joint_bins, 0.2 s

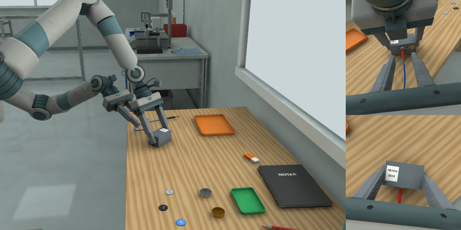R joints 124 -7 147 117 28 8 50, 510 -510 28, 0 -46 -89, -100 0 0, 80. L joints 46 -15 -56 84 -124 59 -22, 510 -409 63, 0 -89 -46, -100 0 0, 38. Torso joints 651. Camera -343 -1240 578, 73 57 -38, 62 -79 0

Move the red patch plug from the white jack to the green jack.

128 128 128 128 128 128 128 139 128 128 128 128 128 128 128 76 128
